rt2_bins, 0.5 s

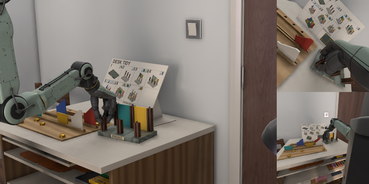R 402 356 73, 2 1 -100, 66 75 2, 22, tips 19 36 149, 30 77 150, 8 77 150, -14 52 67. Base. Camera 451 -1491 581, 6 98 -21, 100 -6 -4

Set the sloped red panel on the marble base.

0 128 128 134 128 128 128 193 128 128 128 128 127 128 128 127 128 129 126 136 128 128 128
